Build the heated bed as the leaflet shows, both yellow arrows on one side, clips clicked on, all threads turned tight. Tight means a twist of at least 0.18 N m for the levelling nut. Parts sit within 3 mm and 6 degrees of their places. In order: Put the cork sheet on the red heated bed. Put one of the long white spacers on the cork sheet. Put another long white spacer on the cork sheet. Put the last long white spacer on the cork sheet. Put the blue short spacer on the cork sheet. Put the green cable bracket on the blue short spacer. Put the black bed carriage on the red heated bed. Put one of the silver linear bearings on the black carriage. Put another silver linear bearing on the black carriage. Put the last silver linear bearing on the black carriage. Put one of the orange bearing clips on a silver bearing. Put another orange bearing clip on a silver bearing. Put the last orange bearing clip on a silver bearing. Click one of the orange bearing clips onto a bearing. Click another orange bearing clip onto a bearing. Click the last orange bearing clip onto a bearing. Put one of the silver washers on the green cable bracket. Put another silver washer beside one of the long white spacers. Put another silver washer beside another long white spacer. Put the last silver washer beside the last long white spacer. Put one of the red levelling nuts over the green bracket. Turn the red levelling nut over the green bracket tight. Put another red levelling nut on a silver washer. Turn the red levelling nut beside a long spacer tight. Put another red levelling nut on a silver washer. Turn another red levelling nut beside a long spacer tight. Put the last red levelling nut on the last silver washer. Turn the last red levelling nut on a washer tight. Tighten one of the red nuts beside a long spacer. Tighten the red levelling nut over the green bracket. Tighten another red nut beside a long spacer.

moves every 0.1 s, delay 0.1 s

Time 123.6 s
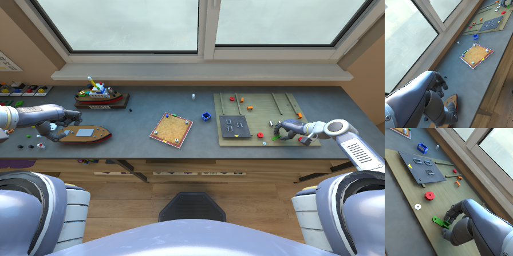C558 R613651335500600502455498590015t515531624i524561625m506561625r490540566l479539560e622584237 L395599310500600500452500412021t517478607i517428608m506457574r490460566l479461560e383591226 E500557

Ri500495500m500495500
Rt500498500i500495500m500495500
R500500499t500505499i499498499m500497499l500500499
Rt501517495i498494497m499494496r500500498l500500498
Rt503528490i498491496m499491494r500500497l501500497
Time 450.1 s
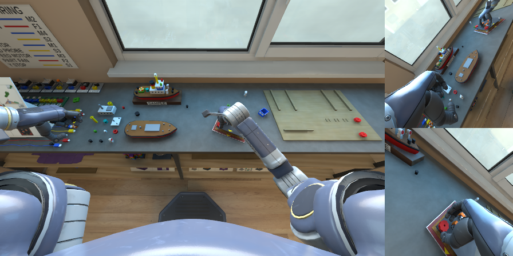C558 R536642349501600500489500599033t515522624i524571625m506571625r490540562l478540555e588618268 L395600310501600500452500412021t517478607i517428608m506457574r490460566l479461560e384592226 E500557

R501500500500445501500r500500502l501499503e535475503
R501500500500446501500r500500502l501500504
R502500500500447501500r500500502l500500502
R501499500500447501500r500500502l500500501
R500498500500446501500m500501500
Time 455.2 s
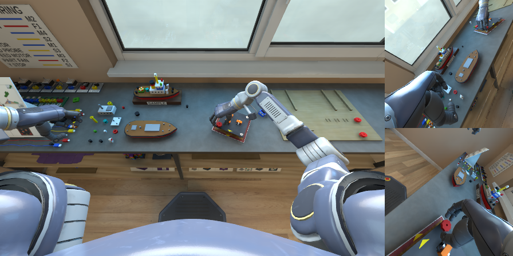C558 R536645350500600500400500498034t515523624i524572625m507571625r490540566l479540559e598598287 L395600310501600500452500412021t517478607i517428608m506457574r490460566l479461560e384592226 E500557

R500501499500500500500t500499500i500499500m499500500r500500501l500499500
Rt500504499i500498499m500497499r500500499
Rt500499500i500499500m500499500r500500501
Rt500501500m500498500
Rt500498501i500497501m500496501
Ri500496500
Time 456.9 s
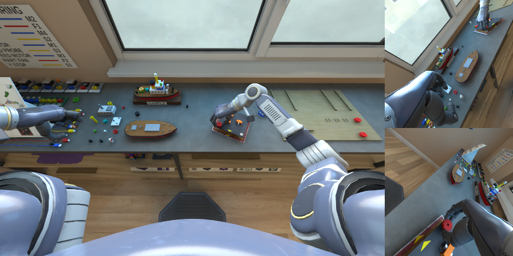C558 R536646350500600500401500513023t513527624i523565625m507566625r490540560l479539554e600602282 L395600310501600500452500412021t517478607i517428608m506457574r490460566l479461560e384592226 E500557

R501501500500531500500e505511478
R501500499501531500500t505511498m499494498r500501498l500501499
R501500499501529500500
R501500500500520500500
Rt506510497r499501499l500501499
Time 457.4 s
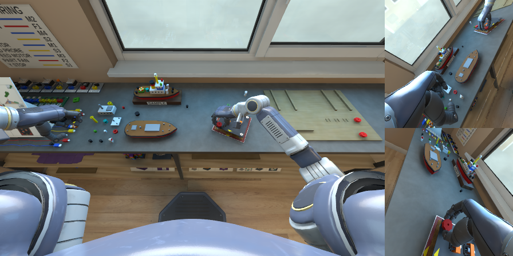C558 R536646350500600500419500559022t512528624i524565625m506566625r490541557l479540552e600607273 L395600310501600500452500412021t517478607i517428608m506457574r490460566l479461560e384592226 E500557

hold
hold
R501499499500510500500
R501499498500520500500
R500499498501523500500
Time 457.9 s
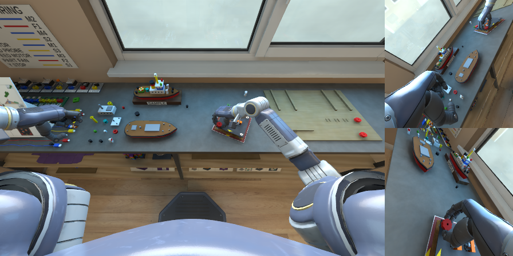C558 R536646350500600500428500569022t513528624i524566626m506565625r490542556l478541551e600609271 L395600310501600500452500412021t517478607i517428608m506457574r490460566l479461560e384592226 E500557

R499499498501522500500t506510498i499493498m500497499r500501500l500501500e492510493
R499499498500514500500
Rt509510498
hold
hold
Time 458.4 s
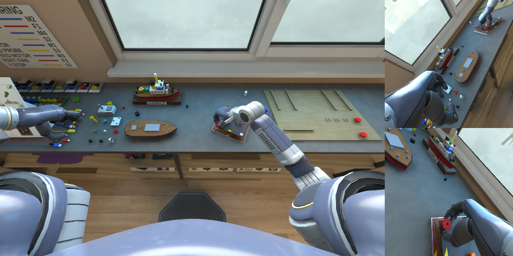C558 R536646350500600500451500587021t512529624i524566625m506564624r490543556l478542551e597613268 L395599310500600500452500412021t517478607i517428608m506457574r490460566l479461560e384592226 E500557

R499500498500509501500t510513497i498491497m500496499
R499500498500517501500t510521494i498487496m500492497
R499499498500520500500t510524492i497486495m500491496
R498499498500521500500t511525492i497485495m500490497
R498499499500521500500t511523492m500491497
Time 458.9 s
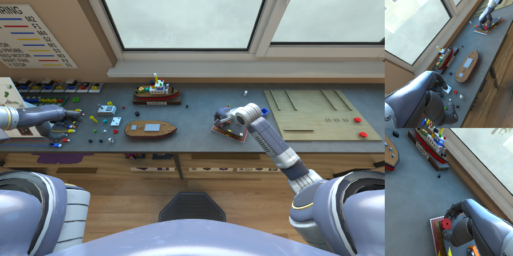C558 R536646350500600500472500596020t512529624i524566625m506563624r490543556l478542551e591617266 L395599310500600500452500412021t517478607i517428608m506457574r490460566l479461560e384592226 E500557

R498499499500520500500m499492497
R498500499500521500500t512520494i498488497m499494498
R499500499500520500500t512517495i498490497m500495498e489503507
R499499498500512500500t511515496m500496499
Rt510513497i498491498m500497499
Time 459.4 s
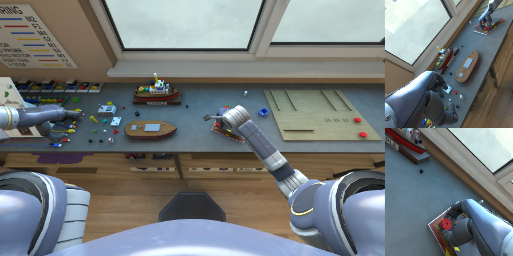C558 R536646350500600500508500600020t512529624i524566625m506563625r490543556l478542551e585620268 L395600310500600500452500412021t517478607i517428608m506457574r490460566l479461560e384592226 E500557

Rt509511498i498491498m500497499
R500500499500501500500t508510498i498492498m500498499
R499500499t506508498i498492498
Rt505506498i499493498m500501500
Rt504505499m500502501
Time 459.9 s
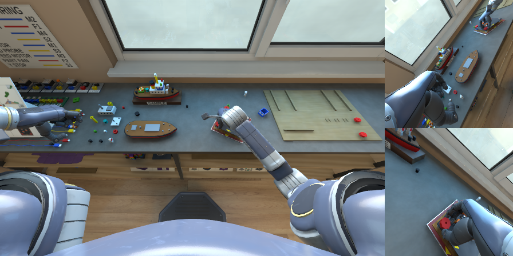C558 R536646350500600500510499600020t515530624i524568626m506562624r490543556l478542551e585620269 L395600310500600500452500412021t517478607i517428608m506457574r490460566l479461560e384592226 E500557

Rt505506499i499492498l501499500
Rt505510498i498490497m500497499
Rt505514496i498488496m500494497
R500500499500498500500t503508498i499493498m500497499
R500499499500491500500t501501500i500499500m500502501l500501500
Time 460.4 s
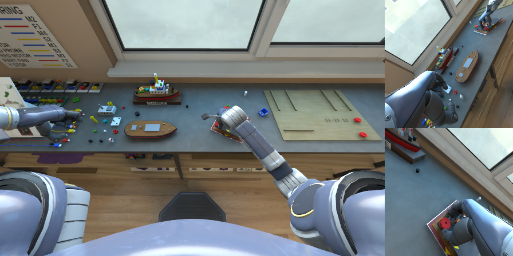C558 R536646350500600500509500600019t515530624i524567625m506560624r490543556l478541551e585620269 L395600310501600500452500412021t517478607i517428608m506457574r490460566l479461560e384592226 E500557

R501498499500488500500t500498500i500501500m500505501
R501496499500492500500t500496500i500502500m500506501
R501494499500496500500t500499500i500499500m500502501
R500490499500497500500t500498500i500501500m500502500
R501486499t500494500i500506500m500507500r500499502l500499502
